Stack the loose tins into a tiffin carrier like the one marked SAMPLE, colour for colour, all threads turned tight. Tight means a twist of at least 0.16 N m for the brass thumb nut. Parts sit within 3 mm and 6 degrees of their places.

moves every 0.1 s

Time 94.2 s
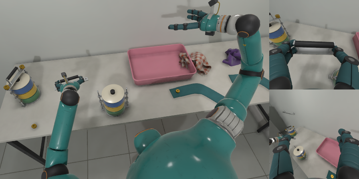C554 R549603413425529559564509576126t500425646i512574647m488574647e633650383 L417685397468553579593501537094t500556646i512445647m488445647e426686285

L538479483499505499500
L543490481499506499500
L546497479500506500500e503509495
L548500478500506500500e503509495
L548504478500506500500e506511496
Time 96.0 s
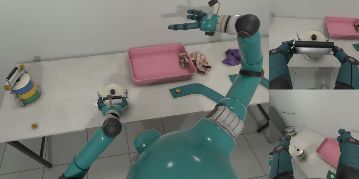C554 R549603413425529559564509576126t500425646i512574647m488574647e633650383 L474689371489553584599500513094t500556646i512445647m488445647e436701280

L500500500
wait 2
L499500505
L498500513500501499500
L496499523499501499500
L494499531499501499500
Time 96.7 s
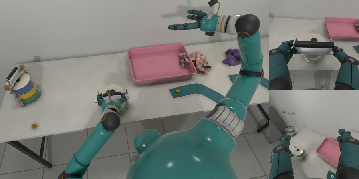C554 R549603413425529559564509576126t500425646i512574647m488574647e633650383 L473689377490554584599499512094t500556646i512445647m488445647e437700283

L494500534500502499500e501489516
L495501532500502499500e501489515
L496501526e502492513
L497501519
L498501513
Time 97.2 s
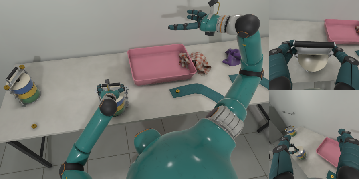C554 R549603413425529559564509576126t500425646i512574647m488574647e633650383 L471690393493554584599498510094t500556646i512445647m488445647e438695291

L498500508
L499501503
L500502500
L501505500
L500506500
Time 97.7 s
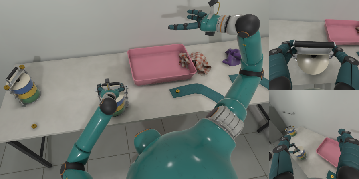C554 R549603413425529559564509576126t500425646i512574647m488574647e633650383 L471691394492554584599498510094t500556646i512445647m488445647e439695291

L500508500
L500511499
L500514500
L499516500
L498516499
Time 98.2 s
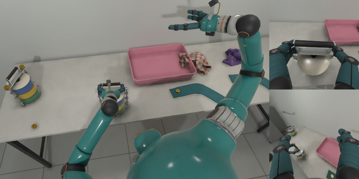C554 R550603413425529559564509576126t500425646i512574647m488574647e633650383 L471692394491552585600502509094t500556646i512446647m488444646e439696290

L498517499
hold
L498516500497499494500
hold
hold
hold
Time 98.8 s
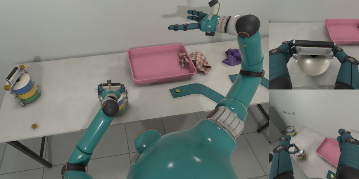C554 R550603413425529559564509576126t500425646i512574647m488574647e633650383 L471693394490552585600504509094t500556646i512446647m488444646e439697290

L498513499498499494500
L498510500498499495500
L499506500499500497500
L500502500500500498500
L500499499501499498500e499499499
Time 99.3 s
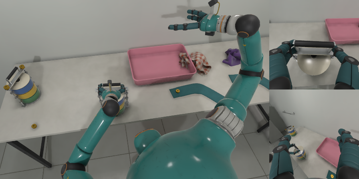C554 R549603413425529559564509576126t500425646i512574647m488574647e633650383 L471693394490552585599505509094t500556646i512446647m488444646e439697291

L500498499
L500498499500499498500
hold
hold
hold
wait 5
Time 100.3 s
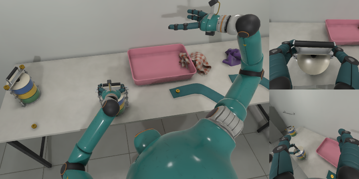C554 R549602413425529559564509576126t500425646i512574647m488574647e633650383 L471692394489552585599503510094t500556646i512446646m488445647e439696291

L500502501
hold
hold
hold
L500500499500499500500
hold
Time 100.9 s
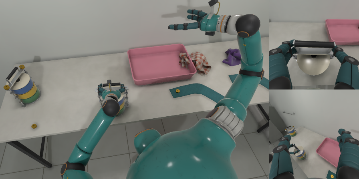C554 R549603413425529559564509576126t500425646i512574647m488574647e633650383 L471692394489552585599503511094t500556646i512446646m488445647e439696291

L501500499500499500500
hold
L500501500
L499502500501500499500
L499503500502500497500
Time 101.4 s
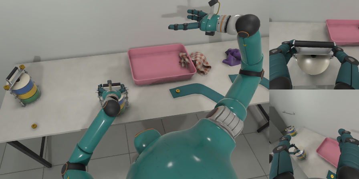C554 R549603413425529559564509576126t500425646i512574647m488574647e633650383 L471693394489552585599502512094t500556646i512446646m488445647e440697291

L499503499502500497500
L499505499501500498500
L499507500
L500507500
L500505500
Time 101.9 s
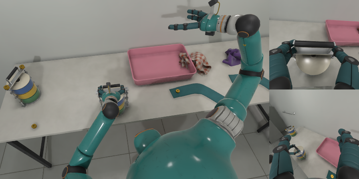C554 R549603413425529559564509576126t500425646i512574647m488574647e633650383 L471695394490551586599499512094t500556646i512446646m488445647e440699288

L500503500
L500502500
hold
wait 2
Lt500488501i500509501m500508501
Lt500501500i500500501m500500501
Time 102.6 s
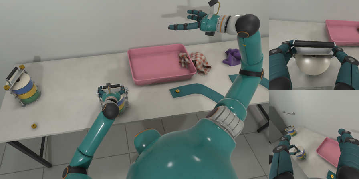C554 R549603413425529559564509576126t500425646i512574647m488574647e633650383 L471696394490550586599499512095t500557646i512445647m488444647e441700288

Lt500501500i500499500m500498500
L500501500t500502500i500498500m500497500
Lt500503500i500497500m500496500
Lt500508500i500493500m500492500
Lt500508500i500490500m500490500
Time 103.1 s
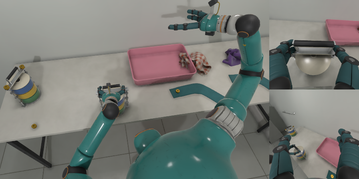C554 R549603413425529559564509576126t500425646i512574647m488574647e633650383 L471696394490551586599499512109t500564646i512438647m488437647e441700288

Li500494500
Lm500498500
Lm500502500
hold
hold
L500499499
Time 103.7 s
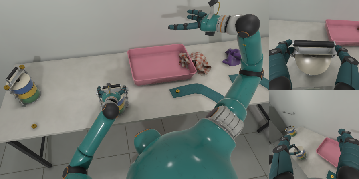C554 R549603413425529559564509576126t500425646i512574647m488574647e633650383 L471696394490551586599499512116t500568646i512434647m488434647e441700288

L501497497
L501492492
L502486486
L501482479499500500500t500492500i500508500m500507500e492494497
L498481474498500500500t500488500i500512500m500511500e488492495
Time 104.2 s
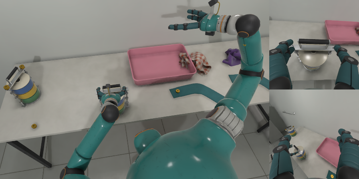C554 R549603413425529559564509576126t500425646i512574647m488574647e633650383 L471689386490551585599499512108t500563646i512438647m488438647e439699287

L492487470496500500500i500511500m500511500e486494490
L484498466492500500500t500493500i500511500m500511500e484496484
L477508464490500501500i500512500m500511500e482497477
L472515463488500501500t500495500i500512500m500511500e481497471
L470518463487499501500t500494500i500512500m500511500e481497468
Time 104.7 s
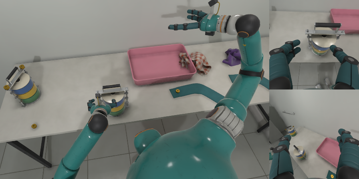C554 R549603413425529559564509576126t500425646i512574647m488574647e633650383 L462691369490563577599502512082t500554646i512454647m488454647e429696276

L469519463487499501500t500492499i500512500m500511500e482496467
L469520463487499500500t500491500i500512500m500512500e484495466
L469519462487500500500t500491500i500506500m500511500
L469518463487500500500t500491500i500505500m500505500
L469519463487500500500t500489500i500504500m500504500
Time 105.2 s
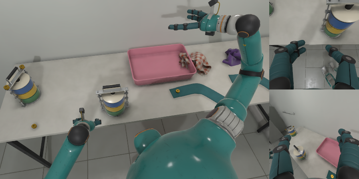C554 R549603413425529559564509576126t500425646i512574647m488574647e633650383 L443702346489581558599505512054t500539646i512468647m488469647e421694257

L470519463487500500500t500496500i500501500
L470519463487500499500t500495499i500506499m500507499
L469519463488500499500t500496500i500502500m500501500
L469518463488501499500t500494499i500504499m500504499
L469518463487501499500t500487497i500508498m500507498
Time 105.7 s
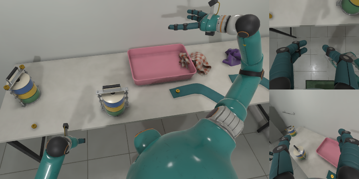C554 R549603413425529559564509576126t500425646i512574647m488574647e633650383 L428712327491591541599506509042t500532646i512472646m488473647e417689237

L469519463487500498500t500498500i500499500m500498500
L469519463488500498500
L469519463488501498500
L469519463488501498500
L468519463488501497500
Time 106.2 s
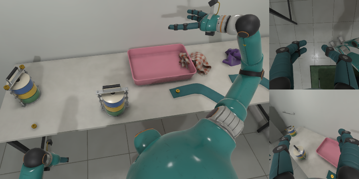C554 R549603413425529559564509576126t500425646i512574647m488574647e633650383 L411722305495598519600504507041t500529645i512472646m488472647e417681222

L470519464488501497500
L472517467489500498500
L478513474491500499500
L486509483494500499500
L492505491497500499500
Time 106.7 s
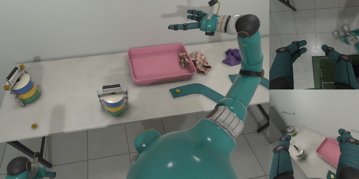C554 R549603413425529559564509576126t500425646i512574647m488574647e633650383 L397730289500600501600500505041t500530645i512472646m488471647e417677217

L497502496
hold
hold
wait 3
L500499501
hold
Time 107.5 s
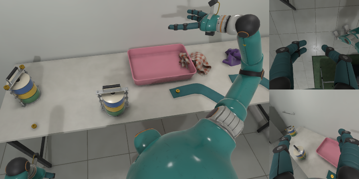C554 R549603413425529559564509576126t500425646i512574647m488574647e633650383 L397731288500600501600500505041t500530645i512472646m488471647e417677217

hold
hold
B501501498
B503505494
B505510488
B508514482
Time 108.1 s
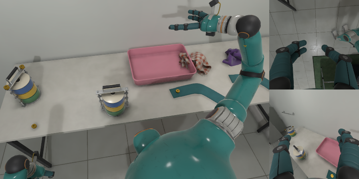C554 R550603412426529561565509575126t500425646i512574647m488574647e632650381 L395730291500600501600500503041t500530645i512472646m488471647e413677218

B511519475
B513523470
B515527465
B518530461
B520532457
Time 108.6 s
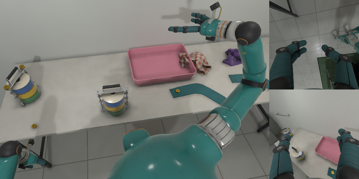C554 R551603408434529569574509567126t500425646i512574647m488574647e629650367 L382730306500600501600500491041t500530645i512472646m488471647e392677232

B520533455
B521535454
B521536453
B521535452
B521535453
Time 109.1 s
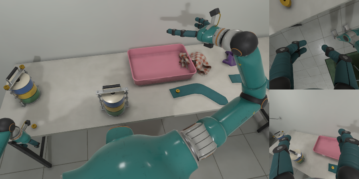C554 R550603401447529580584509553126t500425646i512574647m488574647e620650347 L367731331500600500597500474041t500530645i512472646m488471647e363677256

B520534456
B519531459
B517528461
B515525466
B513522471
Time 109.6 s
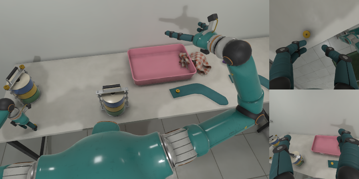C554 R550603396459529587591509540126t500425646i512574647m488574647e611650331 L358731353500600500592500460041t500530645i512472646m488471647e343677282

B510518477
B507513483
L501499500500500501500 B505508489
B502504495
L501499500
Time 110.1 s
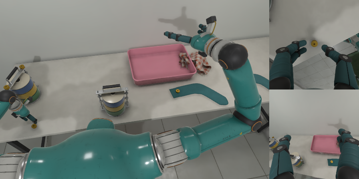C554 R549603394465529589594509534126t500425646i512574647m488574647e606650326 L355730364500600500589500454041t500530645i512472646m488471647e336677292

hold
hold
hold
hold
hold
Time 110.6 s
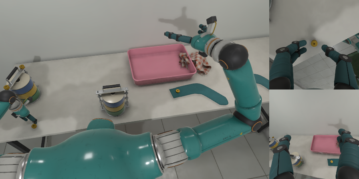C554 R549603394465529589594509534126t500425646i512574647m488574647e606650326 L355730363500600500589501454041t500530645i512472646m488471647e336677292

hold
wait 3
L500505498
L499511495t500496500i500504500m500504500
L499518493t500497500i500502500m500502500
L499522493t500493498i500505499m500505499
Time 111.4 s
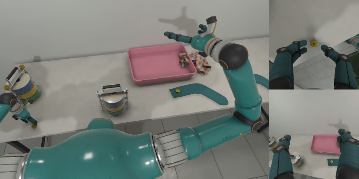C554 R549603394465529589594509534126t500425646i512574647m488574647e606650326 L355735362500600500589500454036t500527645i512474646m488473647e336678290

L499521495t500498500i500501500m500501500
L500517498t500494499i500504499m500505499
L500512499t500500501i500500501m500501500
L500507500t500502501
Lm500499501
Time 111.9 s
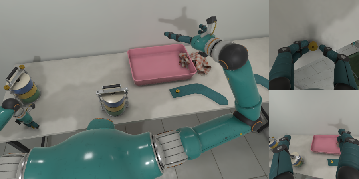C554 R549603394465529589594509534126t500425646i512574647m488574647e606650326 L355743360500600500589500454029t500523645i512476646m488477646e337681288

hold
Lt500495500i500505500m500503500
Lm500505500
Lt500495500i500506500m500505500
L499501500t500495500i500506500m500505500
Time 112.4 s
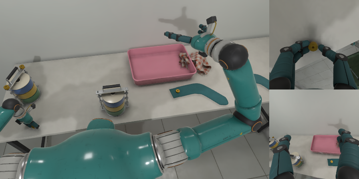C554 R549603394465529589594509534126t500425646i512574647m488574647e606650326 L355743360500600500589501454022t500520646i512480647m488480647e337681288

Lt500495500i500506500m500505500
L500500500t500499500i500501500m500505500
Lt500498499i500502499m500501500
Lt500493497i500506497m500504498
Lt500488496i500510497m500507497
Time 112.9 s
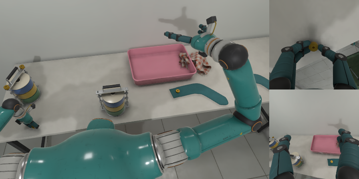C554 R549603394465529589594509534126t500425646i512574647m488574647e606650326 L354743360500600500589501454018t500518646i512482647m488483647e337681288

Lt500489496i500508497
Li500508498
L500500500i500509497
hold
hold
Lt500490496m500507497
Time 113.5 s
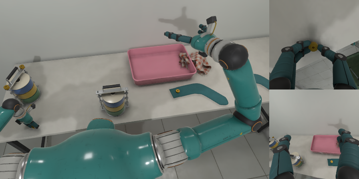C554 R549603394465529589594509534126t500425646i512574647m488574647e606650326 L354743360500600500589501454017t500517645i512483647m488483646e337681288

Lt500489496
Li500510497m500508497
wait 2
Lt500488496
hold
L500500499t500488495i500510496m500509497
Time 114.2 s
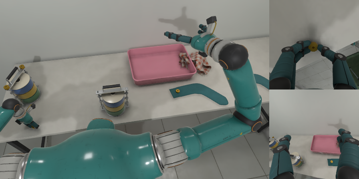C554 R549603394465529589594509534126t500425646i512574647m488574647e606650326 L354743360500600500589501454017t500517645i512483647m488483646e337681288

Li500511496
hold
Lt500488495
hold
R500501500t500504500i500496500m500496500 L500499500
R501506501499499499500t500512500i500488500m500488500 L500497500
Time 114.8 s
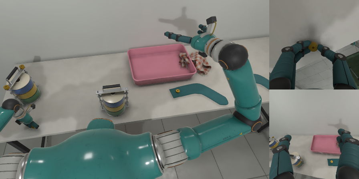C554 R549603394465529589594509534126t500428646i512571647m488571647e606650326 L354743360500600500589501454017t500517645i512483647m488483646e337681288

R503513503497498497500 L501494500
R506526507494497495500t500510499i500490499m500490499 L501485500
R508538510491495493500t500507499i500489499m500489499 L502476502
R509545512489494491500t500506500i500489500m500489500 L507468506
R510549512488493490500t500506500i500488500m500488500 L513464511499500499500
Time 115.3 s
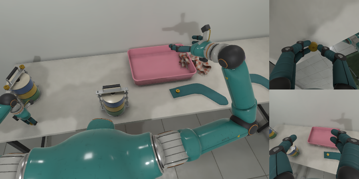C554 R553622399463546580591503541093t500442645i512552646m488552646e606657325 L357731362500600500589501454017t500517645i512483647m488483646e336678290

R511551512488493489500t500506500i500487500m500487500 L518462517
R510551513488493489500t500508500i500488500m500488500 L523463521e499481532
R510551513489493490500t500508500i500488500m500488500 L525463523e498471535
R510551513489492490500t500509500i500488500m500488500 L525463523e501471535
R510551513489492489500t500509500i500489500m500489500 L525464523e504471535
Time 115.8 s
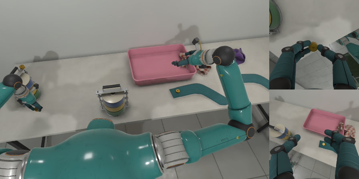C554 R559650405463569562584496554063t500454645i512534647m488534647e606663322 L370711374500600500589500454017t500517645i512483647m488483646e336667307

R510550513489492489500t500509500i500495500m500495500 L525463523e505467534
R509551513489492489500t500510500i500496500m500496500 L525464523e508470534
R509550513489492490500t500512500i500498500m500498500 L525464523e511472533
R509550513489491490500t500506499i500493499m500493499 L525463524e514468531
R510550513490491489500t500502500i500499500m500499500 L525464523e516466529
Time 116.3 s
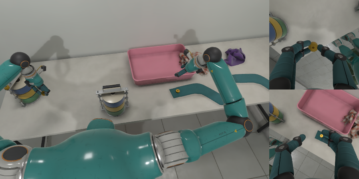C554 R564676412470586542574494567044t500467645i512528646m488528646e605663325 L382693386500600500589500454017t500517645i512483647m488483646e341650325

R509551513490491489500t500505499i500497499m500497499 L524466522e517471527
R509553513490491489500t500503500i500503500m500503500 L521471519e516476523
R509551514490491489500 L515478514e512480515
R508550513490491489500 L509486509e508486508
R508551512490491489500 L504494504
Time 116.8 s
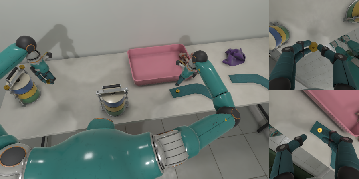C554 R570705418483597520560494580041t500470645i512529646m488529646e599666337 L392679395500600500589500454017t500517645i512483647m488483646e349637336

R508551513490491489500
R508548512490491490500e477516525
R507542511492492491500
R504530507494495493500
R502516504497497496500
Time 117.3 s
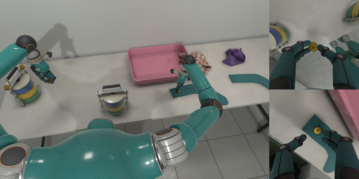C554 R574729424499600500547500588042t500470645i512529646m488529646e588673349 L392679395500600500589500454017t500517645i512483647m488483646e349637336

R501508502
hold
hold
R501500500
hold
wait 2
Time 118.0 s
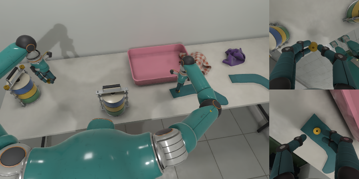C554 R575731424500600500546500589042t500470645i512529646m488529646e586674350 L392679395500600500589500454017t500517645i512483647m488483646e349637336

R501504502
R501508503t500503500i500497500m500497500
R502513504500500499500t500504500i500496500m500496500
R502517504
R501517503i500499500m500499500
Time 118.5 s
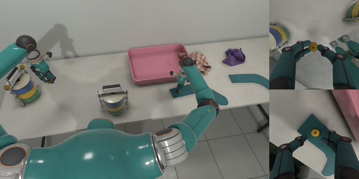C554 R576736426500600500546500589035t500474645i512526646m488526646e584675352 L392679395500600500589500454017t500517645i512483647m488483646e349637336

R501514502500500500500t500506499i500496500m500496500
R500510500t500501500i500499500m500499500
R500506500t500506499i500495499m500495499
Rt500497501i500501501m500501501
R500501500t500497501i500501501m500501501
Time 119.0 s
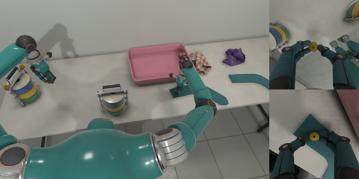C554 R576741427500600500546500589029t500477645i512523646m488523646e583677352 L392679395500600500589500454017t500517645i512483647m488483646e349637336

Rt500502501i500498501m500498501
Ri500495500m500495500
Rt500505500i500495500m500495500
Rt500505500i500495500m500495500
Rt500505500i500495500m500495500
Rt500501500i500494500m500495500
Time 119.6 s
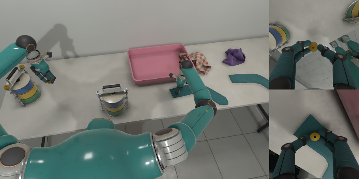C554 R576741426500600500546500589021t500481646i512519647m488519647e583677352 L392679395500600500589500454017t500517645i512483647m488483646e349637336

Rt500503499i500497499m500497499
Rt500509496i500494497m500494497
Rt500514494i500492496m500492496
Rt500514494i500491496m500491496
Rt500513495
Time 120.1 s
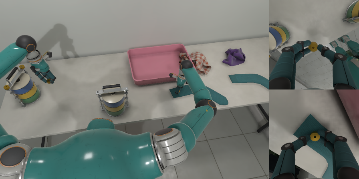C554 R576741426500600500546500589017t500483645i512517646m488517646e583677352 L392679395500600500589500454017t500517645i512483647m488483646e349637336

Ri500490497
hold
hold
hold
hold
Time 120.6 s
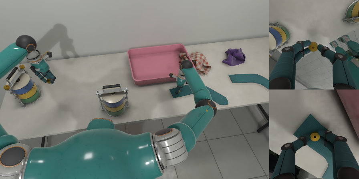C554 R576741426500600500546500589017t500483645i512517646m488517646e583677352 L392679395500600500589500454017t500517645i512483647m488483646e349637336

R500497500 L506501500
R500493500 L514502499
R499484500 L527502499
R497474499500502500500 L538503499
R491465497500505500500e505491500 L547504498
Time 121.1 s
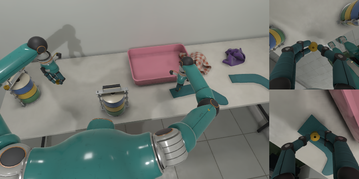C554 R575732426501600500548499588017t500483645i512517646m488517646e585674352 L405680394500600500589500454017t500517645i512483647m488483646e354638341

R485460495500509500500 L551504498e524495522
R477458492500512500500 L552505498e527490522
R472458490499515500500 L553505498e530494522
R470459490499516500500e503480506 L552504498500501499500
R468458490500517500500e505470507 L552505498
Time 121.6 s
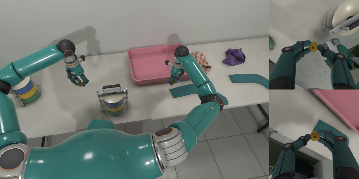C554 R561709421501600500569499573017t500483645i512517646m488517646e587668353 L434683393500600500589500453017t500517645i512483647m488483646e370636353

R468458489500517500500e504465507 L549505498
R469457490500516501500e500463508 L543503498
R469460490499517501500e498464509 L530502499
R468464489499517500500e496466509 L517502499
R467472489499517500500e494472509 L507502500
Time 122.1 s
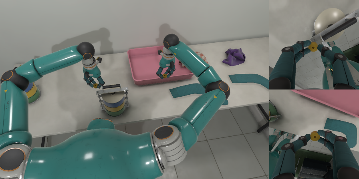C554 R543688415501600500588499547017t500483645i512517646m488517646e587649357 L451685392500600500589500454017t500517645i512483647m488483646e384637360

R467478489500518501500e492479508 L503498500
R467490488500518501500e491486508
R466496488500518500500e489491509
R466500488500518500500
R466500488500518500500
